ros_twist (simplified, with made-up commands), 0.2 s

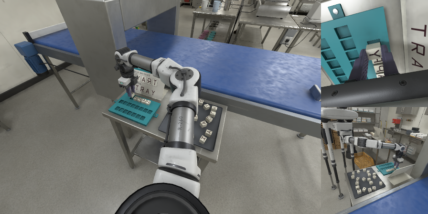R 849 190 54, 1 1 -100, 91 -41 0, 25. Base. Head 2 46. Camera 251 3 559, 70 2 -72, 3 -100 0

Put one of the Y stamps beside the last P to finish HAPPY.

twist: {linear: {x: 0.000, y: 0.002, z: -0.026}, angular: {x: 0.00, y: 0.00, z: 0.00}}
gripper: {position: 0.000}
cmd_vel: {linear: {x: 0.000, y: 0.000}, angular: {z: 0.00}}
head: {pan: 0.00, tilt: 0.00}
